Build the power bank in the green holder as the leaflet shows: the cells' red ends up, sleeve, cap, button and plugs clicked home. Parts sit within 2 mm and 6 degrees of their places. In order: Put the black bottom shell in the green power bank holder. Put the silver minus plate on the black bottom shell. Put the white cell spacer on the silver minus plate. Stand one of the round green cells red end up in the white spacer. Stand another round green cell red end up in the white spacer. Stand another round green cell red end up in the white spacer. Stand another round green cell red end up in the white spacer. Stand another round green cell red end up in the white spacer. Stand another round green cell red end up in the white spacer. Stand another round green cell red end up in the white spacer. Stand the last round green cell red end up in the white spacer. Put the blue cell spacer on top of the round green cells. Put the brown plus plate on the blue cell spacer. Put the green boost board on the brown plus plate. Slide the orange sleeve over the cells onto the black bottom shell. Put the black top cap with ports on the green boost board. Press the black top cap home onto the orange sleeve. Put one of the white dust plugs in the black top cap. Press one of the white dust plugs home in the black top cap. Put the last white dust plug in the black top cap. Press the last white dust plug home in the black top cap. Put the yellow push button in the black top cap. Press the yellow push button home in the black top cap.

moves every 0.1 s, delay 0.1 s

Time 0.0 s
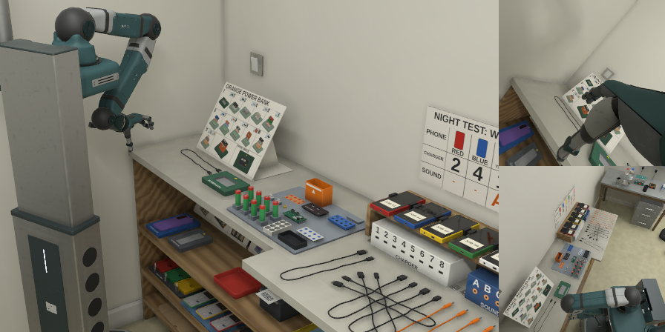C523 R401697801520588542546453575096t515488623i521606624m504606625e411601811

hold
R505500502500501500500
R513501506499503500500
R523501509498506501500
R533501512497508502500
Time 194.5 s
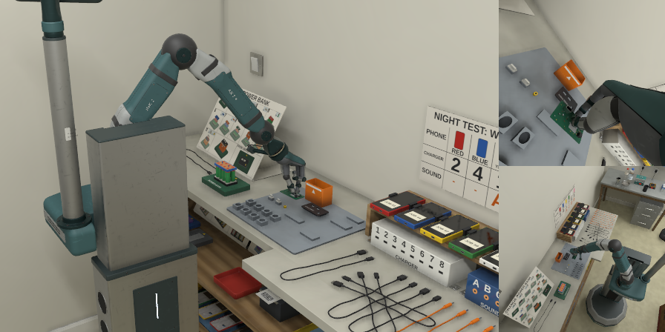C523 R536711723512598483582500557000t514538625i516555626m506545564e450595692

R499492499t501507498i501494498m501500500
Rm500500501
hold
Ri501493498
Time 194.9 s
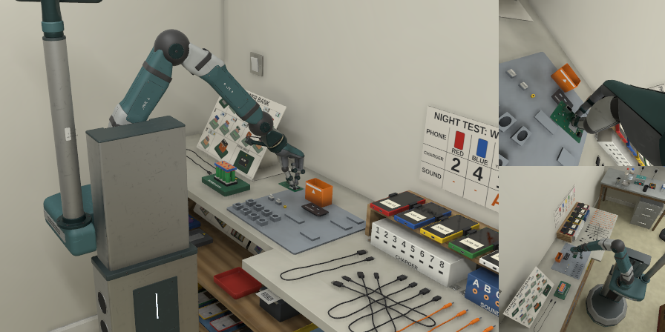C523 R535706723512598483582500557000t514538625i516555626m507545564e447593691

B502500500
B510500500
B521500500
B532500500
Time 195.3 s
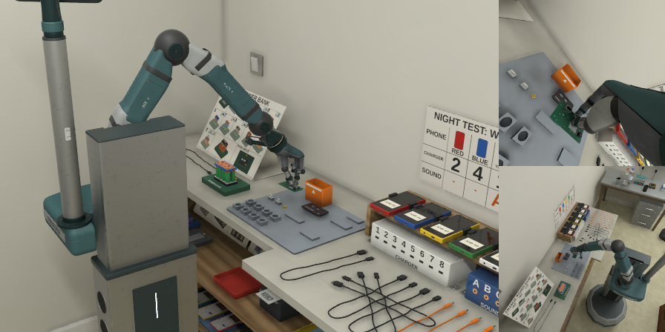C523 R534706724512598483582500557000t514538625i516555626m506545565e446593692

B542500500
B551500500
B557500500
B562500500
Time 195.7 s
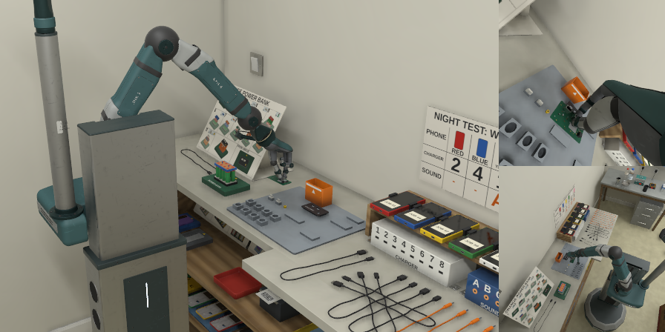C523 R525706739512598483582500557000t514538625i516555626m506545565e436593707

B566500500
B567500500
B566500500
B564500500
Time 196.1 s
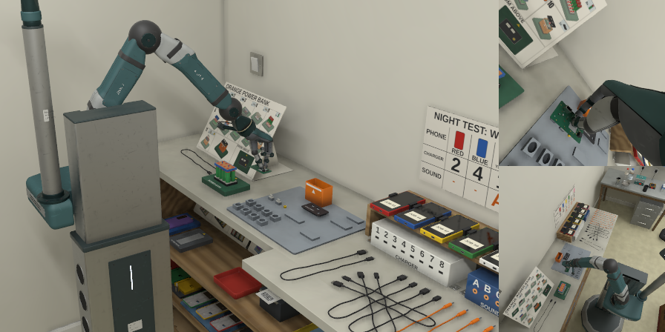C523 R509706762512598483582500557000t514538625i516555626m506545565e421593730

R500500500 B560500500
B554500500
B546500500
B536500500
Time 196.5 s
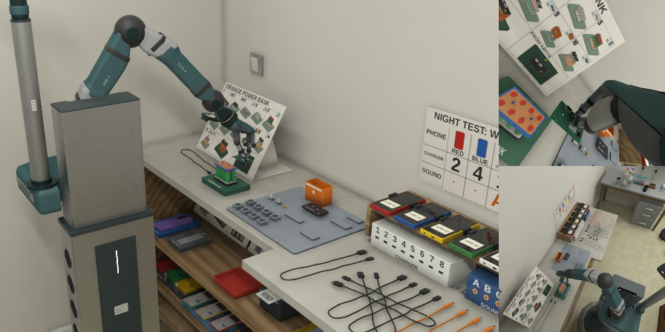C523 R495706784512598483582500557000t514538625i516555626m506545565e407593752

B526500500
B515500500
hold
hold
